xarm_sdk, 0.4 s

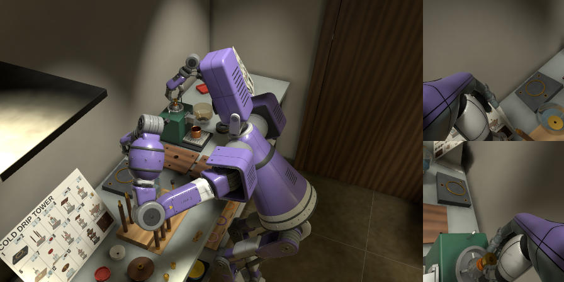R 575 -344 242, 7 -6 -100, 67 74 0, 17, tips 15 31 124, 23 64 125, 7 62 125, -10 44 55. L 418 250 384, 0 0 -100, -99 15 0, 43, tips 15 -18 124, 24 -75 126, 6 -76 125, -10 -40 66. Base. Camera -245 1096 1313, 30 -71 -64, -92 -40 1
right.set_servo_cartesian([574.9, -344.3, 242.3, 180.0, 5.1, 138.1])
right.set_gripper_position(154)
right.move_thumb(15.1, 30.8, 124.1)
right.move_index(23.3, 64.2, 125.1)
right.move_middle(6.6, 62.1, 125.0)
right.move_ring(-9.9, 43.7, 55.3)
left.set_servo_cartesian([418.3, 250.4, 384.4, -179.8, -0.1, -98.5])
left.set_gripper_position(378)
left.move_thumb(14.6, -17.7, 124.0)
left.move_index(23.6, -75.1, 125.6)
left.move_middle(6.1, -75.6, 125.1)
left.move_ring(-9.9, -40.2, 66.2)
base.move(0.0, 0.0, 0.0)

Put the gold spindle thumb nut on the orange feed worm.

right.set_servo_cartesian([574.9, -343.7, 236.8, 180.0, 5.2, 138.2])
right.set_gripper_position(139)
right.move_thumb(14.8, 29.5, 124.1)
right.move_index(23.3, 65.0, 125.1)
right.move_middle(6.6, 63.3, 125.1)
right.move_ring(-9.9, 43.8, 55.3)
left.set_gripper_position(373)
left.move_thumb(14.7, -18.6, 124.0)
left.move_index(23.6, -74.5, 125.6)
left.move_ring(-9.9, -40.2, 66.3)
base.move(0.0, -0.2, 0.0)
